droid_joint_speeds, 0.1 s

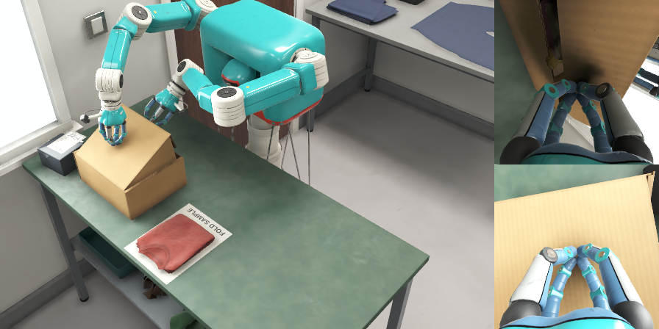R joints 110 22 -106 54 -61 71 7, 593 -59 182, 13 0 -99, -76 -64 -10, 4, tips 0 -9 123, 9 0 124, 0 9 123, -9 0 124. L joints 93 17 -80 109 -140 91 157, 449 -69 176, 73 -15 -66, 53 74 41, 3, tips 0 8 123, 9 0 124, 0 -9 123, -9 0 123. Torso joints 415. Base. Camera 1192 1290 1257, -50 -58 -64, -74 67 -3

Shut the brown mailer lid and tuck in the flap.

[0.00, 0.00, 0.00, -0.01, 0.00, 0.00, 0.00, 0.97, 0.000, 0.000, 0.000, 0.000, 0.000, 0.000, 0.000, 0.000, 0.000, 0.000, 0.000, 0.000, -0.01, 0.01, -0.02, -0.02, -0.03, -0.02, -0.01, 0.97, 0.000, 0.010, 0.001, 0.000, 0.000, 0.000, 0.000, 0.000, 0.000, 0.000, 0.000, 0.000, 0.000, 0.000, 0.000, 0.00]
